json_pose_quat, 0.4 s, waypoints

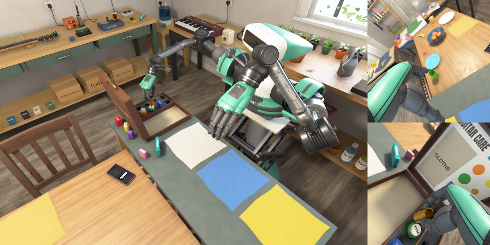R 441 -483 929, 0 1 -100, 95 33 0, 18, tips 15 29 124, 23 61 125, 6 63 125, -10 43 56, -22 42 51. L 534 174 1245, 0 -1 -100, -100 0 0, 96, tips 15 12 123, 21 -106 124, 4 -106 125, -13 -107 122, -28 -104 102. Base. Camera 930 495 1717, -43 -59 -68, -78 62 -4
{"right": {"position": [0.441, -0.483, 0.929], "rotation": [0.002, -0.580, -0.814, -0.002], "gripper": 0.018, "thumb": [0.015, 0.029, 0.124], "index": [0.023, 0.061, 0.125], "middle": [0.006, 0.063, 0.125], "ring": [-0.010, 0.043, 0.056], "little": [-0.022, 0.042, 0.051]}, "left": {"position": [0.534, 0.174, 1.245], "rotation": [0.001, 0.706, -0.708, 0.003], "gripper": 0.096, "thumb": [0.015, 0.012, 0.123], "index": [0.021, -0.106, 0.124], "middle": [0.004, -0.106, 0.125], "ring": [-0.013, -0.107, 0.122], "little": [-0.028, -0.104, 0.102]}, "base": [0.000, 0.000, 0.000]}

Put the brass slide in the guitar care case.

{"right": {"position": [0.432, -0.562, 0.913], "rotation": [0.000, -0.601, -0.799, -0.002], "gripper": 0.003, "thumb": [0.016, 0.042, 0.120], "index": [0.022, 0.054, 0.123], "middle": [0.006, 0.056, 0.122], "little": [-0.021, 0.042, 0.051]}, "left": {"position": [0.534, 0.174, 1.244]}}
